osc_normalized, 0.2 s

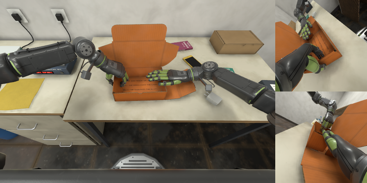R 463 -129 8, -11 52 -85, 12 86 50, 28, tips 49 105 75, 27 143 97, 4 154 102, -18 144 97, -40 122 86. L 465 98 51, 7 7 -99, -3 100 7, 24, tips 15 -26 124, 23 -65 125, 6 -65 124, -10 -41 63, -21 -39 57. Base. Head 0 55. Camera 93 0 517, 57 0 -82, 0 -100 0

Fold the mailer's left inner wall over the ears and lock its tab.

[0.002, 0.001, 0.029, 0.000, 0.000, 0.000, 0.42, 0.004, 0.001, -0.011, 0.000, 0.000, 0.000, 0.000, 0.000, 0.000, 0.000, 0.000, 0.000, 0.000, 0.000, 0.000, -0.003, -0.006, -0.021, -0.059, -0.212, -0.014, 0.51, -0.002, 0.003, 0.001, 0.001, -0.003, 0.000, 0.000, 0.000, 0.000, 0.000, 0.000, 0.000, 0.000, 0.000, 0.000, 0.000, 0.000, 0.000, 0.000, 0.000]
